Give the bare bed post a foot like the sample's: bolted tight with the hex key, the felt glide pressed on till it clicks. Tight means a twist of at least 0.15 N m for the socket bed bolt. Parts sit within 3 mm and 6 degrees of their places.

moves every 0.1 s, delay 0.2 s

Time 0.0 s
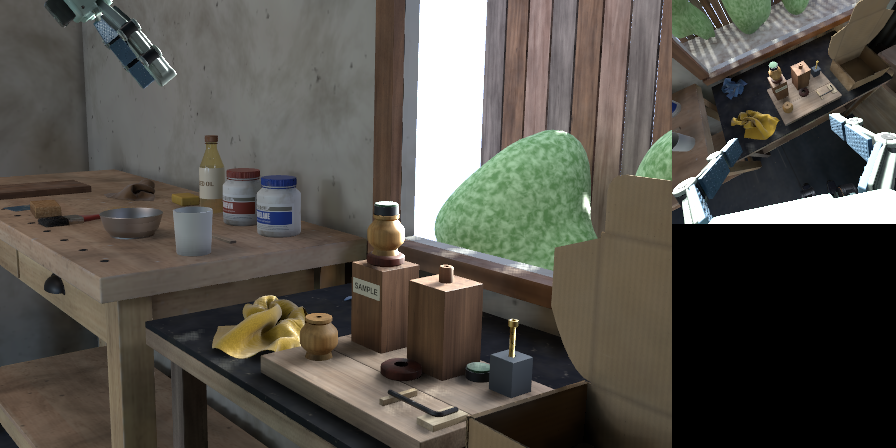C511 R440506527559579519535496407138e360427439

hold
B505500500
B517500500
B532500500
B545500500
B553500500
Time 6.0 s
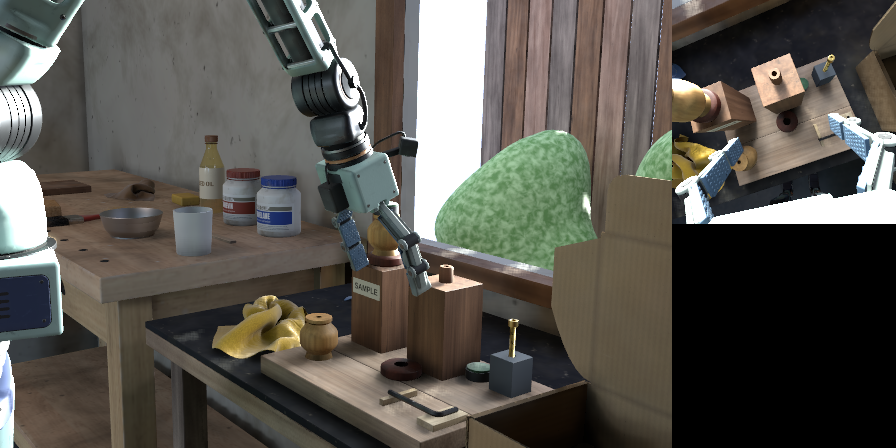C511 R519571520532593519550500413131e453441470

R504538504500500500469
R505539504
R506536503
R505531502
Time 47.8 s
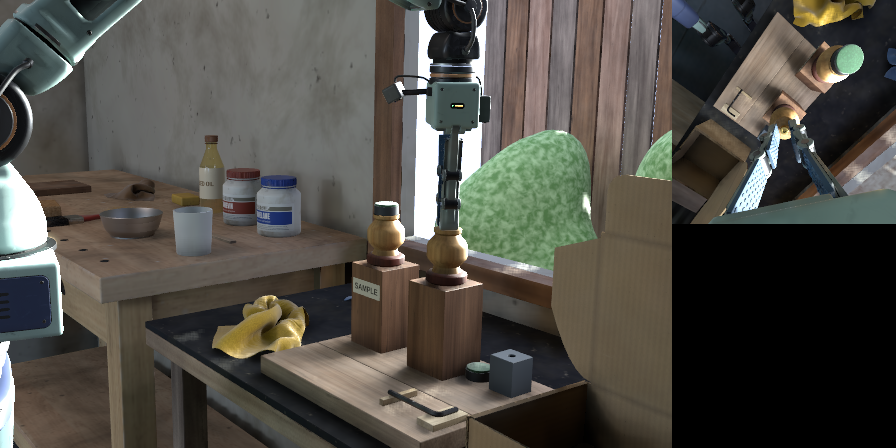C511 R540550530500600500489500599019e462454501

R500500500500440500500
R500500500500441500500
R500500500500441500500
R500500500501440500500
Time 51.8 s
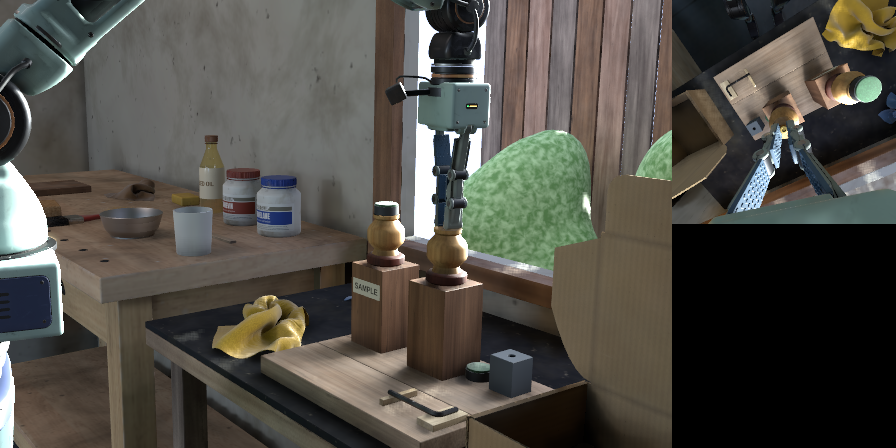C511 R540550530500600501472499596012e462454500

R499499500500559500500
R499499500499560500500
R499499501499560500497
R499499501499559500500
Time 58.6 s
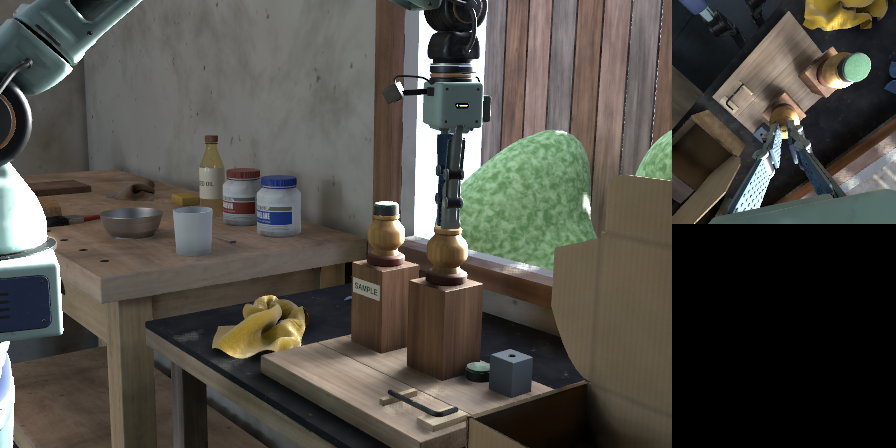C511 R540550530500600500499500600012e461454501

R500501500500559500500
R500501500500559500500
R500501500499558500500
R500501500499558500500
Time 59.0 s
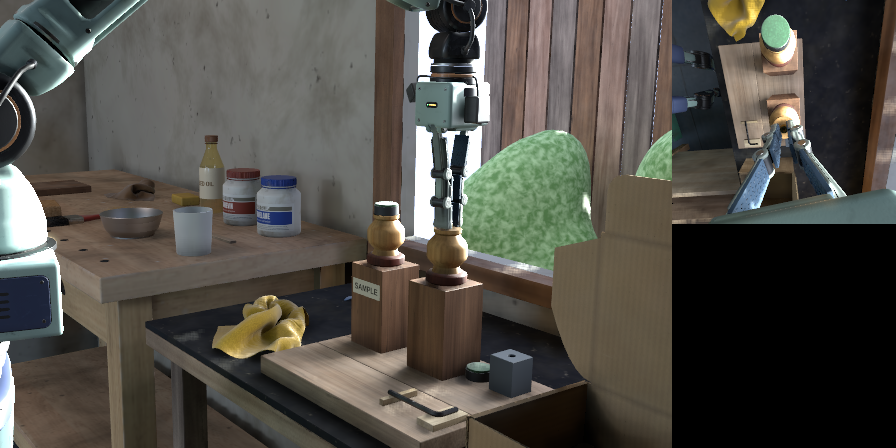C511 R540550530500600500577500564012e459455507

R500501500499559500500
R500501500500559500500
R500501499500559500500
R499502499499550500510
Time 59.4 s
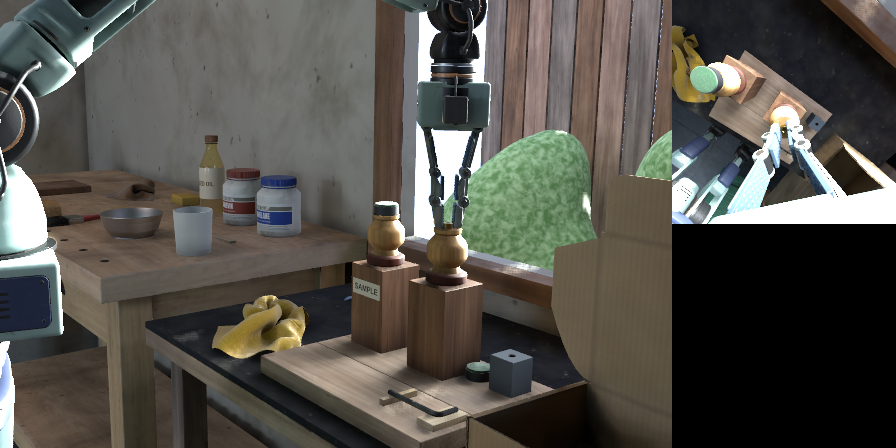C511 R540550530499600500598501482012e458456512

R499502500499510500508
R500500500500493500500
hold
hold
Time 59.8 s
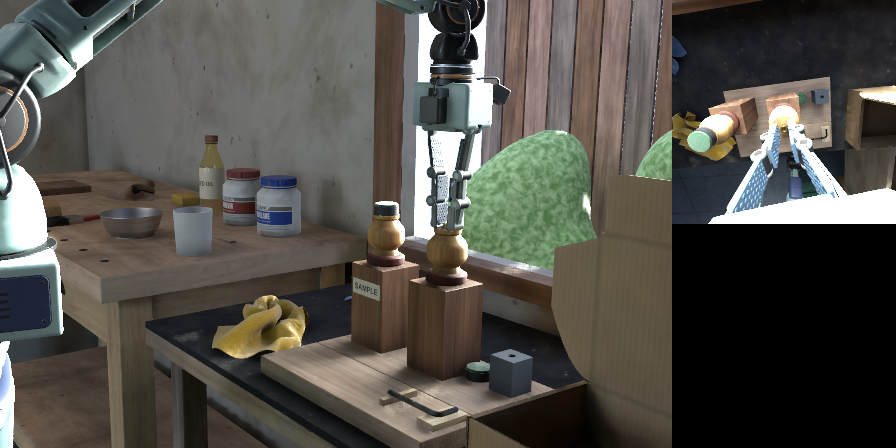C511 R540550530500600500572501431019e456458516

hold
hold
R500500500500500500503
hold
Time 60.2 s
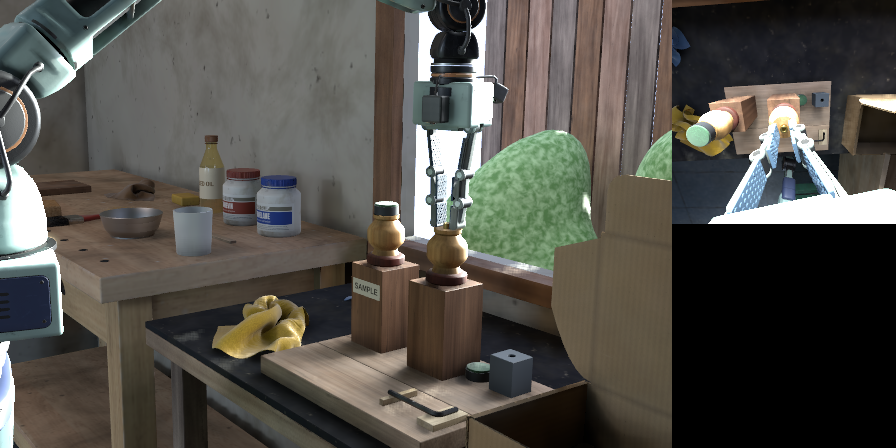C511 R540550530500600501574501432019e456458515

R500499500
R500491500501498500500
R500484497502496501500
R498489484505489503500
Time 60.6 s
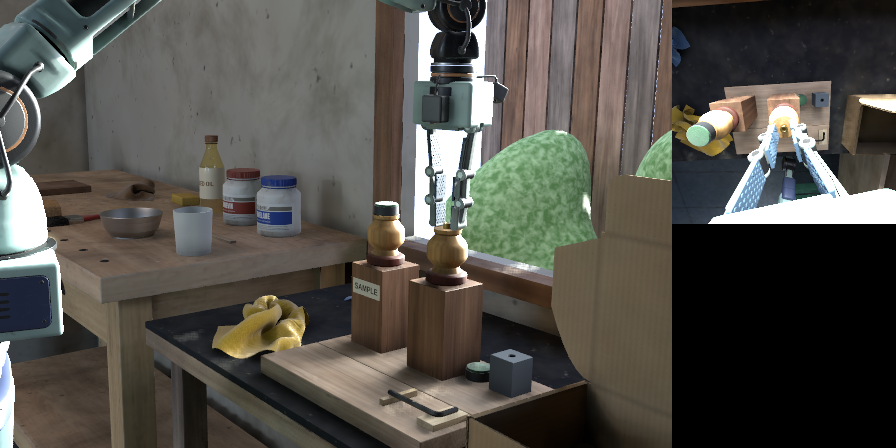C511 R540549530500600501574501432022e456457515

R496501471509483505500
R494515462512478507500
R493525459515474506503
R493531461517473505500
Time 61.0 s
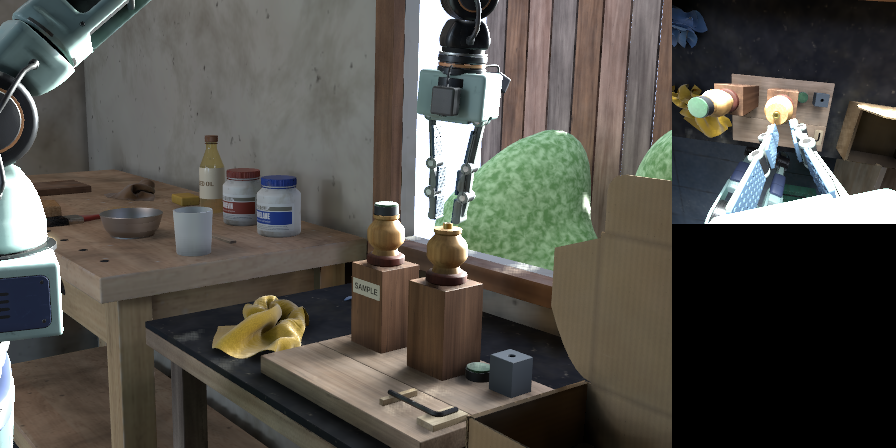C511 R538547521494599510585511448022e458454508

R494532463517473504500
R493535465518473502500
R493535468520473501500
R493536468521474500500
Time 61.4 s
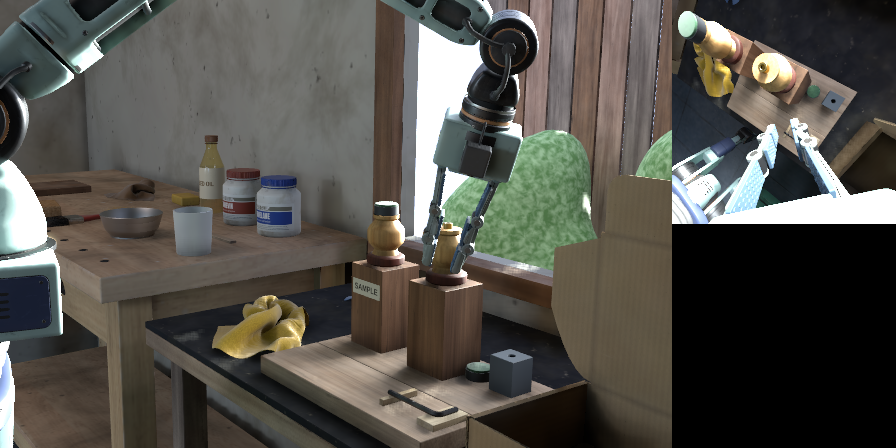C511 R535561505479594528597524491025e469458492

R494538469521476498500
R493540472521478497500
R493539476520480496500
R494535482517484496500
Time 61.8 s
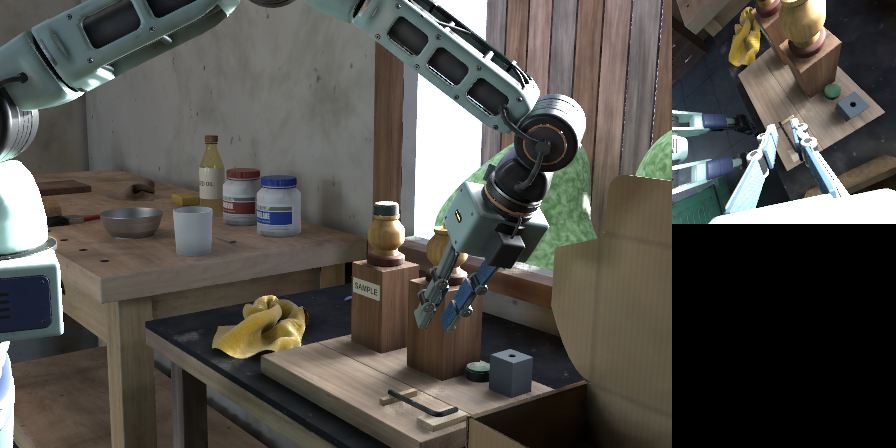C511 R532577491466582546592519535025e481472474

R495529488513488497500
R496521495509492498500
R498514499505496498500
R499506500
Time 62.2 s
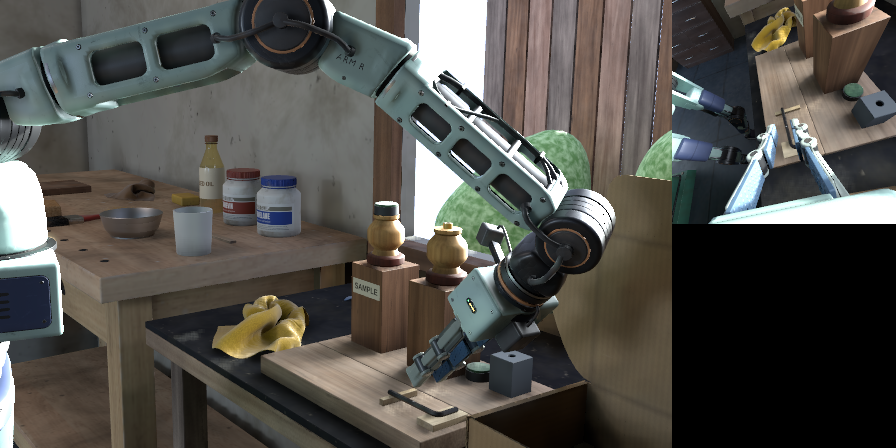C511 R529591484458572556582503557025e488491461

hold
R500500501500500500500
hold
R500500500
